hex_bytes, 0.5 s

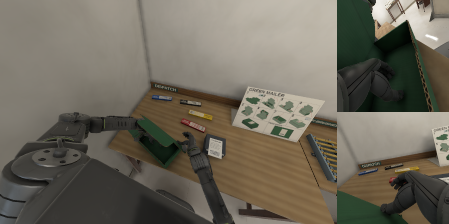R 78 607 316, -62 61 50, 61 -4 79, 50, tips 15 8 105, 18 71 106, 3 71 105, -10 71 103, -23 73 92. L -80 716 331, 0 100 -3, -98 0 22, 42, tips 14 -12 104, 18 -68 105, 4 -66 105, -10 -69 102, -23 -70 92. Base. Head 24 49. Camera 731, 0 76 65, 100 0 0

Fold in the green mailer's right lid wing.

6E682567B8008008004367FC8017F78008008008008008008008008008008008008047FC7FD800800800754800800800800800800800800800800800800800800800800800800800800
